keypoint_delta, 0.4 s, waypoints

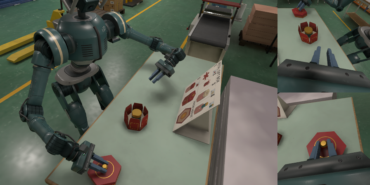R -81 721 389, 81 58 -7, -9 0 -100, 23. L 129 606 859, -68 58 -45, -55 0 83, 22. Base. Camera 771, 5 63 77, 100 -8 0

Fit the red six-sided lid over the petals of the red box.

R502476503499501480503501525 B500500500
